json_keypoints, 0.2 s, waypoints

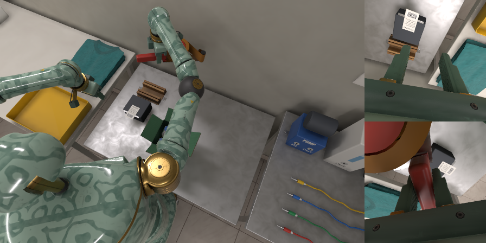R 599 -301 1100, -1 14 -99, -100 -5 1, 22. L 476 -11 1086, 16 -11 -98, 54 84 -1, 44. Base. Camera -75 -289 1887, 40 -6 -91, -20 -98 -2
{"right": {"points": [600.9, -318.2, 1218.6, 620.0, -299.9, 1099.7, 578.2, -302.1, 1100.0]}, "left": {"points": [456.4, 2.3, 1203.2, 493.5, 15.8, 1085.4, 458.8, -38.5, 1085.9]}, "base": [0.0, 0.0, 0.000]}

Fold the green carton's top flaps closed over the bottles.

{"right": {"points": [599.7, -316.6, 1220.5, 608.6, -300.2, 1101.6, 588.2, -301.2, 1101.6]}, "left": {"points": [455.7, 3.5, 1203.2, 492.9, 17.0, 1085.4, 458.3, -37.4, 1085.9]}, "base": [-21.3, 15.8, -0.098]}
